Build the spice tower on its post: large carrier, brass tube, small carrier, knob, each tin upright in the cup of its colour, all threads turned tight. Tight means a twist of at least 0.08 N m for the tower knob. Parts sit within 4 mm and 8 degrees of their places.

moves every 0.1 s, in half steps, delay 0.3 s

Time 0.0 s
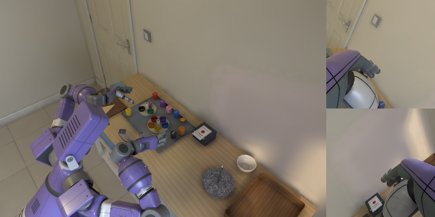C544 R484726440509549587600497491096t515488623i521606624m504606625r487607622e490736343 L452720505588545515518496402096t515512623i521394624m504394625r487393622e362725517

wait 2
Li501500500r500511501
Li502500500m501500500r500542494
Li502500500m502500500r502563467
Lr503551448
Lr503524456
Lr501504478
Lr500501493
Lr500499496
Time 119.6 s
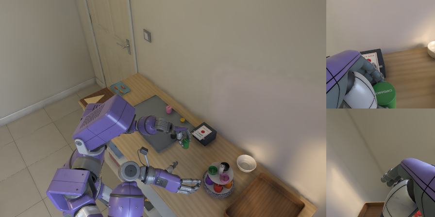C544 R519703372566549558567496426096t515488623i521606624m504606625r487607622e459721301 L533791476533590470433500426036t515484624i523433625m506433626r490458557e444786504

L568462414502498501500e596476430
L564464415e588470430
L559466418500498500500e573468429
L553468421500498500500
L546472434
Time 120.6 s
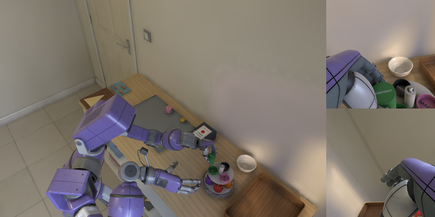C544 R519703372566549558567496426096t515488623i521606624m504606625r487607622e459721301 L561775439532591473435500424035t515484624i523433625m506433626r490458557e481775472

L500502500
L509518494500500498500
L515534486499500496500
L515546484
L512548489497498497500
L507546494
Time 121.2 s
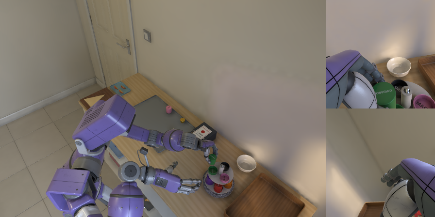C544 R519703372566549558567496426096t515488623i521606624m504606625r487607622e459721301 L562776439532591473435500424035t515484624i523433625m506433626r490458557e481775472

L501540498
L500536500e490510509
L500528500
L500516502
hold
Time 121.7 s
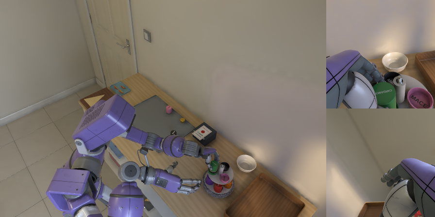C544 R519703372566549558567496426096t515488623i521606624m504606625r487607622e459721301 L565789436534590472436500423035t515484624i523433625m506433626r490458557e477780471

hold
hold
L500502498t500489499i500504499m500506498r500499499
L497502497t500496500i500501500m500502500r500499500
Lt500501500i500499500m500499500r500501500
Lt500501500i500499500m500499500r500501501
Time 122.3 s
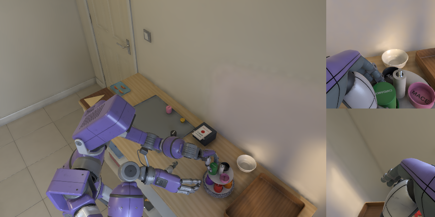C544 R519703372566549558567496426096t515488623i521606624m504606625r487607622e459721301 L565792436535589472436500423035t515484624i523433625m506433625r490458557e476781471

Lt500502500i500498500m500498500
Lt500502500i500498500m500498500
L500496500
L490476509t500506500i500490500m500490500r500501502
L478456522t500510499i500485500m500484499r500501505
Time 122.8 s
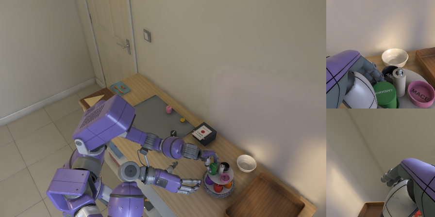C544 R519703372566549558567496426096t515488623i521606624m504606625r487607622e459721301 L564792436534590472436500423040t516486625i524431625m507431626r490458557e476781471

L461468551500496502500t500513500i500482500m500482500r500501505
L446494577502492501500t500507500r500501506
L438516593502490501500t500502500m500494500
L436524595500490502500t500498500r500500503e438522575
L436528595501490504500e432516576
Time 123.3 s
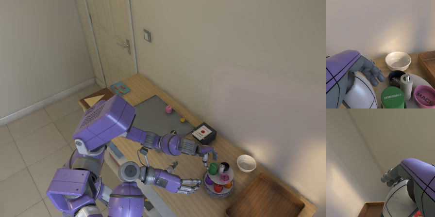C544 R519703372566549558567496426096t515488623i521606624m504606625r487607622e459721301 L560786440535590472437500423065t515496624i524416625m507416625r490459561e475781475

L436528595501490504500e429512573
L436528595500488502500e422510568
L436528595500488502500
L436526595502490501500
L436528595503490503500
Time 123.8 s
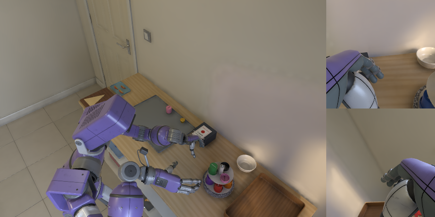C544 R519703372566549558568496426096t515488623i521606624m504606625r487607622e459721301 L544791464535590476444500417072t515497624i524410625m507410625r490459565e459786493

L438528595500488502500
L440528594500488502500
L438528595500490502500e407478543
L436528595503490503500e407474535
L439526591502490501500e413478523
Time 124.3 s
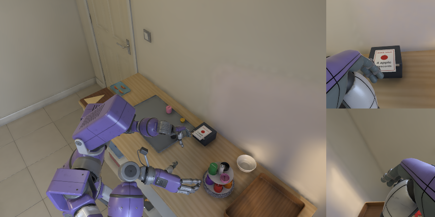C544 R519703372566549558568496426096t515488623i521606624m504606625r487607622e459721301 L527799491537591480453500412072t515497624i524410625m507410625r490459565e432785510

L444526585502490501500e420482511
L452524573500490502500
L459518561500492502500
L474512537
L489506515
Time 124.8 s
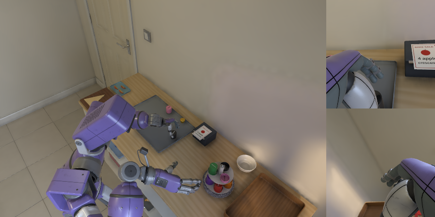C544 R519703372566549558568496426096t515488623i521606624m504606625r487607622e459721301 L511806515537592484460500408072t515497624i524410625m507410625r490459565e410780515

L499500502
hold
L502500500t500498500i500503500m500502500
L505514497t500495500i500505500m500505500
L511528495i500505500
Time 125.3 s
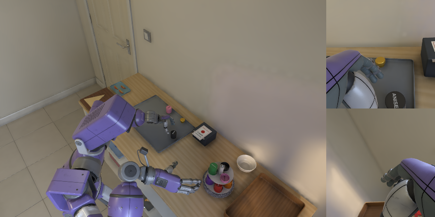C544 R519703372566549558567496426096t515488623i521606624m504606625r487607622e459721301 L507808521536592485463500407072t515497624i524410625m507410625r490459566e406779515

L515540492t500495500i500505500m500505500
L515542492t500496500i500505500m500505500
L513538493500498502500t499496500i500505500m500505500e511510493
L511532495t499496500i500505500m500505500
L511524495t500496500i500505500m500505500
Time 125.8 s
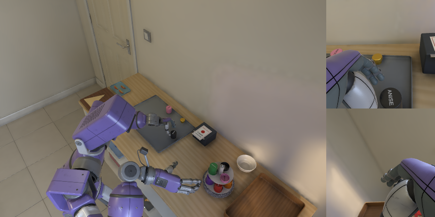C544 R519703372566549558567496426096t515488623i521606624m504606625r487607622e459721301 L509814520536592485463500407061t516492624i524416625m507415625r490459565e407781514

L507518496t500496500i500505500m500505500
Lt500496500i500505500m500505500
Lt500496500i500505500m500505500
Lt500496500i500505500m500505500
Lt500495500i500505500m500505500
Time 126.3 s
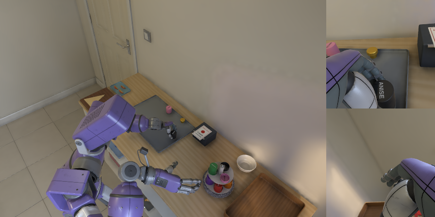C544 R519703372566549558567496426096t515488623i521606624m504606625r487607622e459721301 L512821519536592486464500407046t515485624i524425625m507424625r490459565e410784512

Lt500495500i500505500m500505500
Lt500499500i500501500m500501500
L500502500t500494499i499502499m500502499
Lt501489498i499504499m500504498r500500497
Lt501486498i499506499m500506498
hold
L500498500t500486498i499508499m499507498r500500497
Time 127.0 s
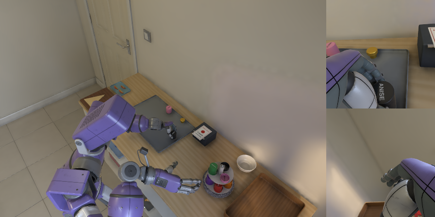C544 R519703372566549558567496426096t515488623i521606624m504606625r487607622e459721301 L512821519536592486464500407037t515482625i524430625m507429626r490459565e410784511

L503478497500502500500
L510454491500506500500r500499497
L530438470502516500500
L551438449502524500500t501486497r500499497e557482525
L566446433500530500500
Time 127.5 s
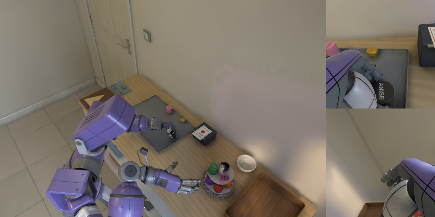C544 R519703372566549558567496426096t515488623i521606624m504606625r487607622e459721301 L512818519536592486463500407036t515481625i523431626m506430625r490459561e411783513

L572456429500534502500
L575460427500536502500r500499498
L574462425502536500500
L573462425500536500500
L574460425500536500500
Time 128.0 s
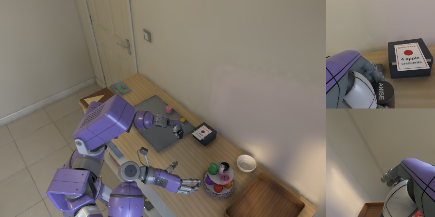C544 R519703372566549558567496426096t515488623i521606624m504606625r487607622e459721301 L524805506532593480445501417036t515481624i523431626m506430625r489458557e425780517

L573462427500536500500
L574462425500536500500
L574462425500536500500
L574460425500536500500
L573462425502534500500
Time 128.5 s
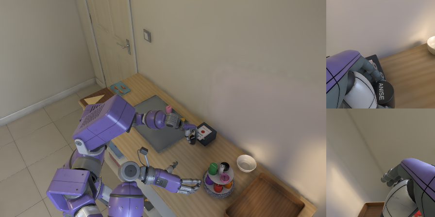C544 R519703372566549558567496426096t515488623i521606624m504606625r487607622e459721301 L543796487523593472421501438036t515481624i523431626m506430625r489457556e447777513

L574460425502534500500
L574462425500534500500
L574462425500536500500
L571464427500534500500
L566466433502532500500
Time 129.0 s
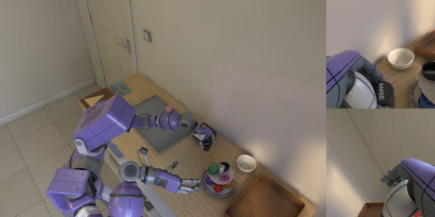C544 R519703372566549558567496426096t515488623i521606624m504606625r487607622e459721301 L564785465511594468405501468036t515481624i523431626m506430625r489457556e473770499

L558470441500526498500
L548476450500522498500
L530486470500514500500
hold
hold
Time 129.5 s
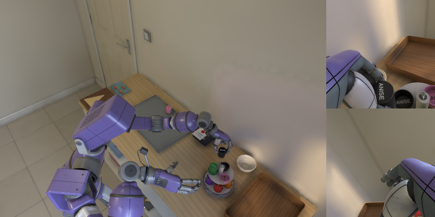C544 R519703372566549558567496426096t515488623i521606624m504606625r487607622e459721301 L579777449502594466400500494036t515481624i523431626m506430625r489457556e487760486

L498502500500498498500
L500500500
hold
hold
hold
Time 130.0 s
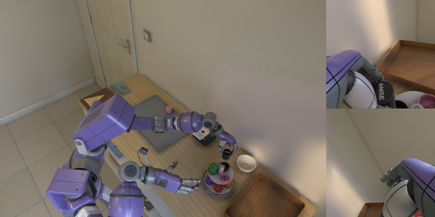C544 R519703372566549558567496426096t515488623i521606624m504606625r487607622e459721301 L582775446501594466400501500036t515481624i523431626m506430625r489457556e490756482

L499516488496502501500
L501534477494502501500
L500548475494500501500
L500548484496500501500
L500544492
L500540498
